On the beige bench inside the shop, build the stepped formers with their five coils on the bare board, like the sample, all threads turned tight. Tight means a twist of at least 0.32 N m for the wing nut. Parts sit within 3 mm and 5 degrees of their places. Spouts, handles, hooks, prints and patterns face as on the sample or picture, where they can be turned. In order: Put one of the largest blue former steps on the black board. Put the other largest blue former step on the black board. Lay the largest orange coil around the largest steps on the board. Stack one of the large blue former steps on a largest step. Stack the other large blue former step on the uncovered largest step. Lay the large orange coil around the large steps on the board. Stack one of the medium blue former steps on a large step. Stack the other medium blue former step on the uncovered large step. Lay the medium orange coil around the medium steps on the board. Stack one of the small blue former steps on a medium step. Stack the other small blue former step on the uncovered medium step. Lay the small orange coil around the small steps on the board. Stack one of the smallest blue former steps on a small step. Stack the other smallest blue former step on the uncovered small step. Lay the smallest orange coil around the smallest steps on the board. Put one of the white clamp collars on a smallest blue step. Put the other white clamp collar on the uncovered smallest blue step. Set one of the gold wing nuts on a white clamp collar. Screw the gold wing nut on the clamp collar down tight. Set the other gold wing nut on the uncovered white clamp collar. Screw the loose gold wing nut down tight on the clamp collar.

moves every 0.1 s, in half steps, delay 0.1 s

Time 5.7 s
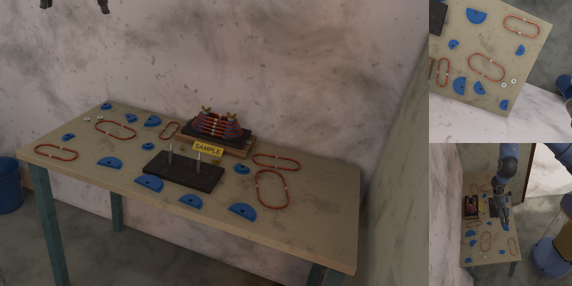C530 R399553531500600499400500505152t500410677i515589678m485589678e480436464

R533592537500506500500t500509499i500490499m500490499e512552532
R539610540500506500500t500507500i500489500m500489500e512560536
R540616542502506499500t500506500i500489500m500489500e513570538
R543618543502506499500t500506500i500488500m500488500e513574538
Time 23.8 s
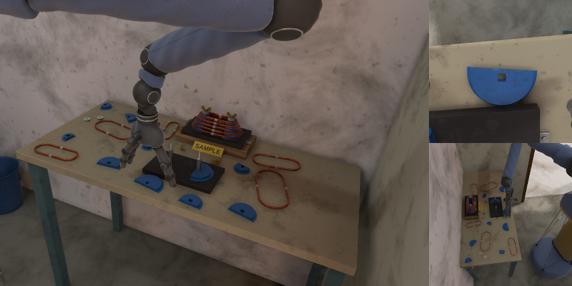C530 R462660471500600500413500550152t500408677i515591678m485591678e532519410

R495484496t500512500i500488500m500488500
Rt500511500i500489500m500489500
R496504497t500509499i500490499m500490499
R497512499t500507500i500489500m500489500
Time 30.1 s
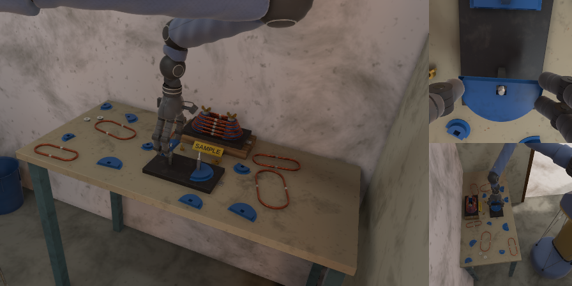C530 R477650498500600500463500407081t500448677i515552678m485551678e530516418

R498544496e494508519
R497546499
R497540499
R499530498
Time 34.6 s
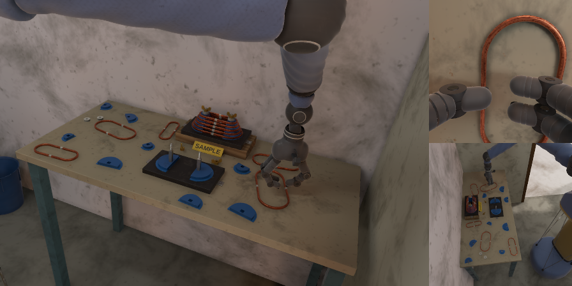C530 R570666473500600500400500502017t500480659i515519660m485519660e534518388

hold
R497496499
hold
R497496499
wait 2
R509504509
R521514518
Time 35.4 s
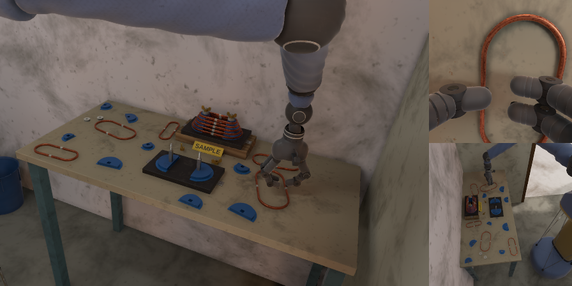C530 R570666473500600500400500502017t500480659i515519660m485519660e534518388

R523528522500502500500
R521534518
R511530508
R501518502
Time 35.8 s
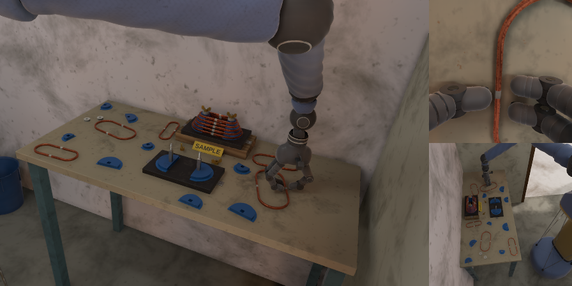C530 R575674478500600500400500503017t500480659i515519660m485519660e534522398

R498506496
hold
hold
Rt500505501i500496501m500496501
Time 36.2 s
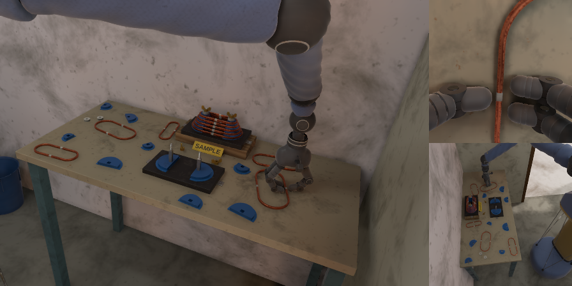C530 R576675478500600500400500503016t500480658i515519659m485518660e533522400

hold
Ri500496501m500495501
R498504496t500503500i500495500m500495500
Rt500503500m500495500
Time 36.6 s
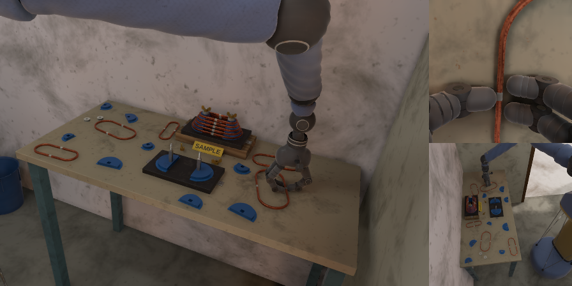C530 R575675478500600500400500503007t500484658i515515660m485514660e533522400

Rt500503500i500496500m500495500
Rt500500501i500496501m500500501
Rt500498501i500496501
Rt500505497i500497498m500496498
Rt500511493i500493495m500491495
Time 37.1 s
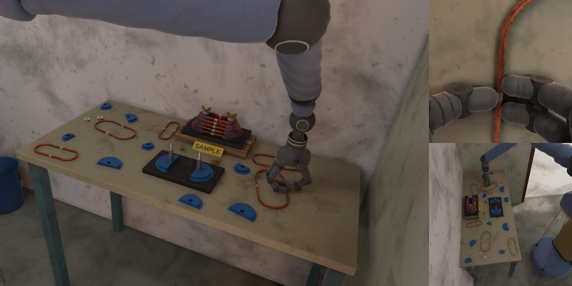C530 R575675478500600500400500503002t500486658i515510659m485511660e533522400

Rt500516489i500489493m500487492
Rt500515491
R498492496500500491500m500488494
R496478497499500478500
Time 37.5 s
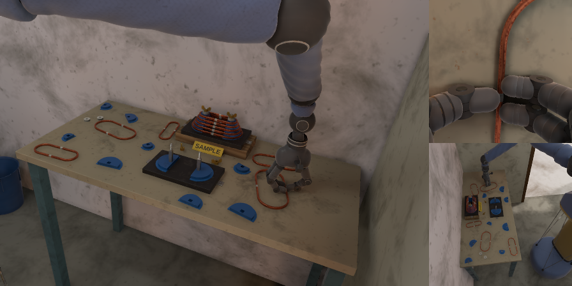C530 R576675478501600500400501503000t500488657i515510658m485510658e533523400

R492462498498500462500i500488494m500487494
R485452497499500451500
R478450498498500445500
R475452500498500440500
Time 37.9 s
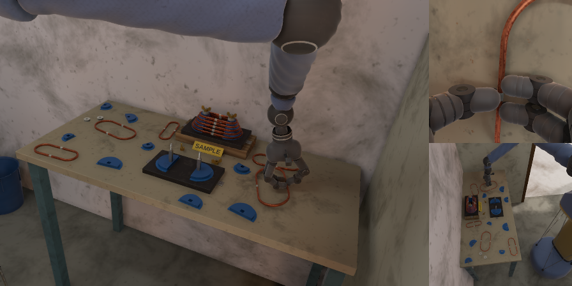C530 R575668477531595499405531502000t500488657i515510659m485510659e534520392

R473452501498500445500
R476448501498500458500
R473440505499498473500
R453428509500488487500
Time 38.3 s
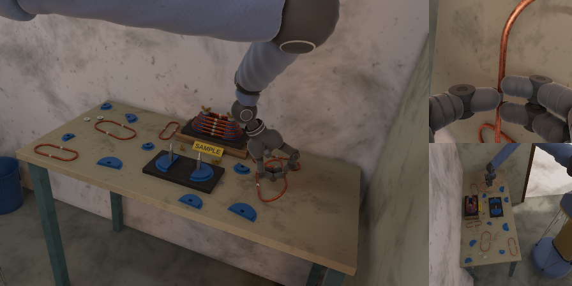C530 R571657478562579499421562501000t500488657i515510659m485509660e534520393

R431420514500476496500
R407424522500462500500
R391434526498454501500
R384442530500452500500
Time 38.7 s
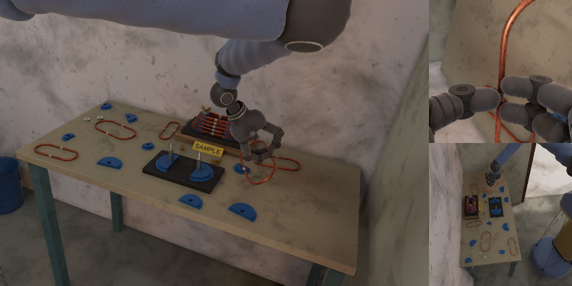C530 R554641483563576514425564484000t500488657i515510659m485509660e535517384

R383450530500452500500e498494449
R381454531500450500500e497496452
R374454535500448500500e497498456
R375460532500450500500
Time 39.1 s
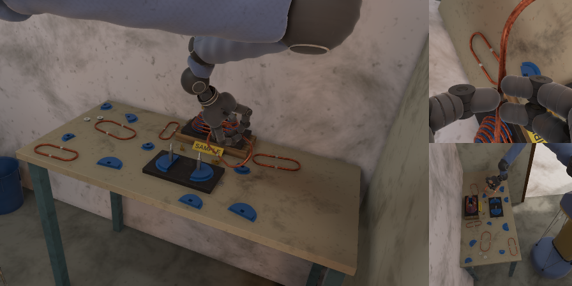C530 R528630490555576535436565458000t500488657i515510659m485509660e534515375

R377472533501450502500
R387500530499454503500
R404526528501458502500
R424558522501458502500
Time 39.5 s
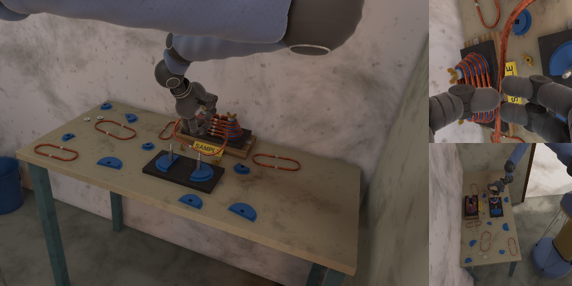C530 R506627497542576549452565441000t500488657i515510659m485509660e534515373

R446574513501462502500
R469576505501470502500
R486570503499480503500
R495554503496490505500
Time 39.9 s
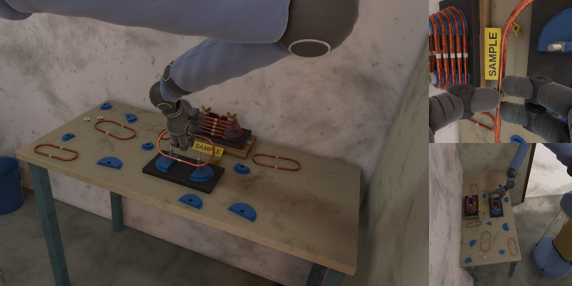C530 R493644501526577558470564429000t500488657i515510659m485509660e534516376

R499540507489496508500
R502536512477498512500
R504536516466498513500
R507538517455500517500
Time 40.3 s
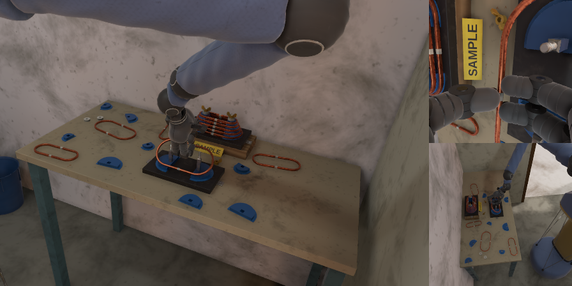C530 R493654503519585550469553421000t500488657i515510659m485509660e534519384

R507538517448500521500e490506618
R505532513453500518500
R505524509459502513500t500514491m500487492
R501514502474502507500
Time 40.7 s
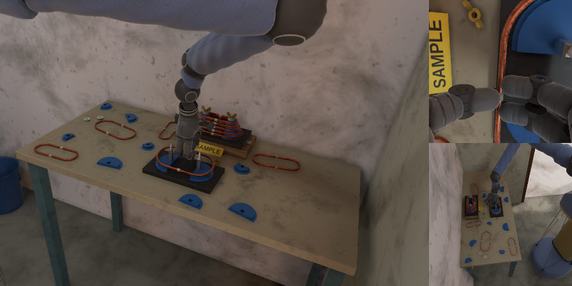C530 R494663505506598519464520409000t500488657i515510659m485509660e533520405

hold
Rt500516490i500486492m500485491
hold
hold
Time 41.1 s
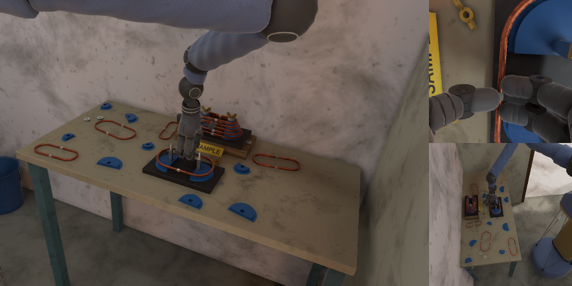C530 R494664505504599512463513408000t500488658i515510659m485509660e531521412

hold
hold
R501496497
hold
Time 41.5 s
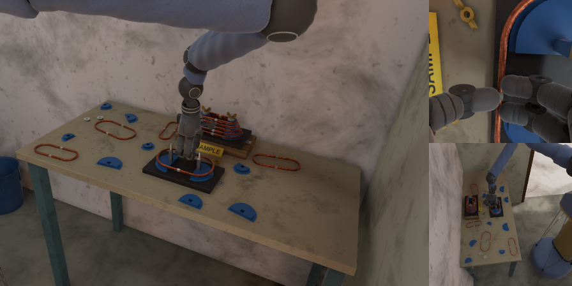C530 R494664506504599512463512408000t500488658i515509659m485509660e531521413

hold
hold
R493494490500496500500
R488494486500492500500
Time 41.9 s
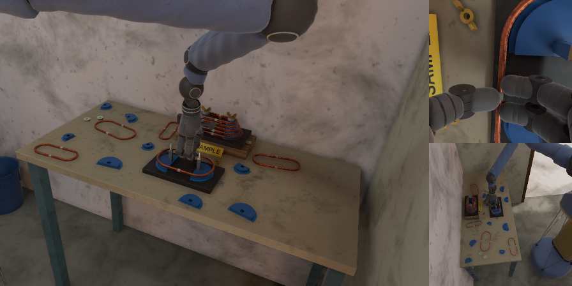C530 R494664505504599512463512408000t500488658i515509659m485509660e531521413

R491498487
R495500496
R497504499
R498504501
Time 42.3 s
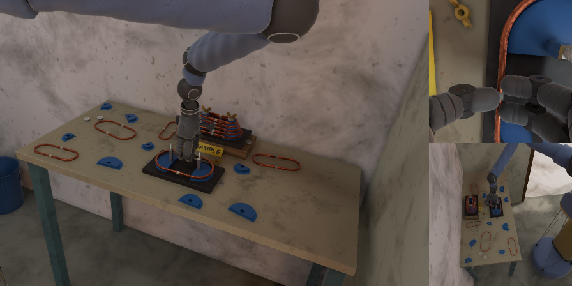C530 R493665504504599512466513407000t500488658i515509660m485509660e531521411

R499504503
R499504503
R499504503496500502500
R499506503492500502500
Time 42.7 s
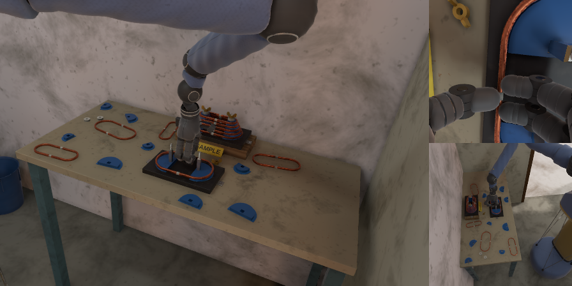C530 R493666504504599512466512407000t500488658i515510660m485509660e531522412

R499510503488500504500
R496510502487498505500
R498508501
R497504499496500502500
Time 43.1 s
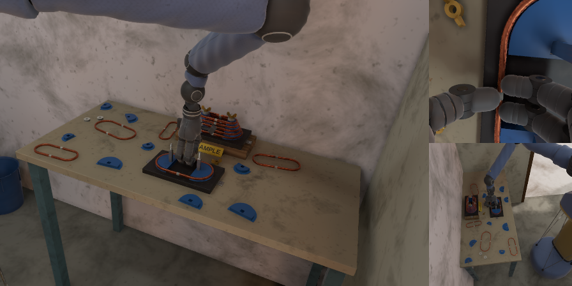C530 R493669504501600503466503406000t500488658i515510660m485509660e530523419

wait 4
Rt500508496i500493496m500492496
R497498499t500499500i500499500m500499500
R497496499t500498500i500501500m500501500
Rt500497500i500503500m500503500
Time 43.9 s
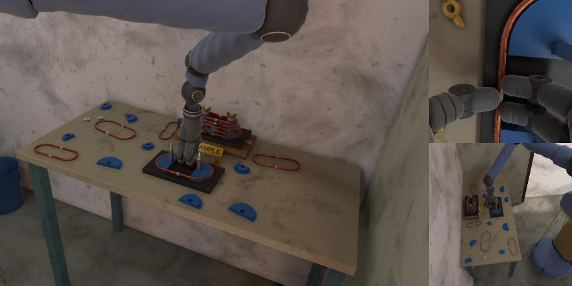C530 R493670504500600502466502406000t500488658i515510660m485509660e529523420

R497494499t500497500i500504500m500504500
R497490499t500493500i500508500m500509500
R499476498t500485501i500516500m500516500
R498458496500504500500t500480502i500522502m500522502
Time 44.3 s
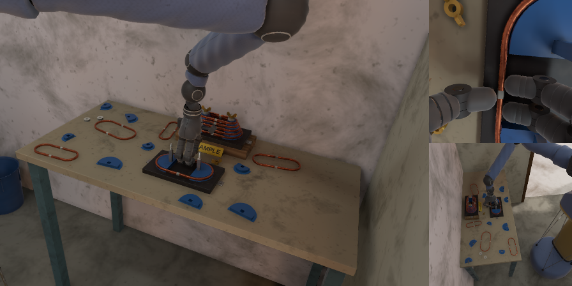C530 R493669504500600502466502406009t500483658i515514660m485514660e529523419

R502436492500526500500t500484502
R507422487500552500500
R512422480499570503500
R519430472499580503500
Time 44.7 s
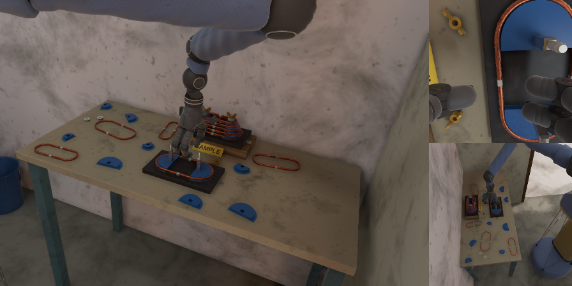C530 R494657503501600502448502415049t500463660i515535662m485535662e531520413

R526442464499584503500
R532454454499586503500
R540468447498586501500
R543480444498586501500
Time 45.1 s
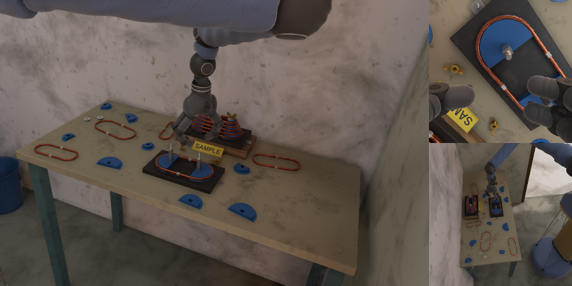C530 R499645497500600502411501455051t500462661i515536662m485536662e534517399

R542492442499586503500
R542500442499584503500
R542508442498584501500
R543512444498584501500e498500445
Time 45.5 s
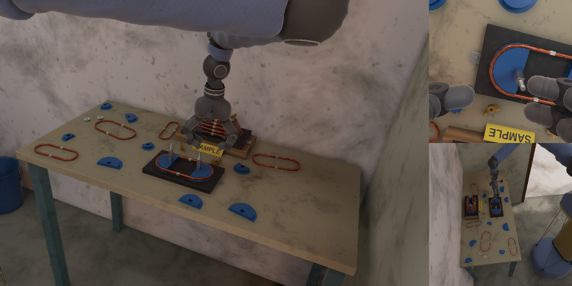C530 R509642485500600501402500519051t500462661i515536662m485536662e535516385

R542514442501586502500e496502441
R542516442501586502500
R542516442500584500500
R540518443498584501500
